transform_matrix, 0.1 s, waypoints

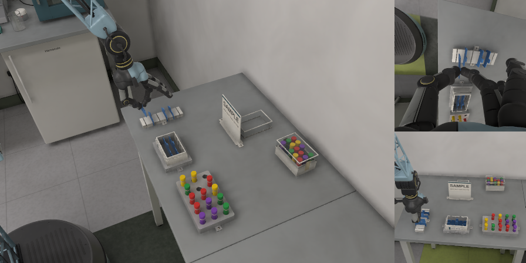R 643 -2 113, 15 -1 -99, 99 -3 15, 0, tips 0 -11 175, 30 107 170, 0 9 177, -30 106 171. Base. Camera 349 -1009 910, 34 65 -68, 86 -50 -5
matrix: 0.033 0.989 0.147 0.643 0.999 -0.032 -0.009 -0.002 -0.004 0.147 -0.989 0.113; gripper: 0.000; thumb: 0.000 -0.011 0.175; index: 0.030 0.107 0.170; middle: 0.000 0.009 0.177; ring: -0.030 0.106 0.171
base: 0.000 0.000 0.000

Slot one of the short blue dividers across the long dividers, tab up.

matrix: -0.190 0.971 0.143 0.647 0.982 0.188 0.026 -0.028 -0.001 0.145 -0.989 0.125; gripper: 0.001; thumb: 0.000 -0.002 0.171; index: 0.030 0.101 0.174; middle: 0.000 -0.004 0.171; ring: -0.030 0.098 0.175
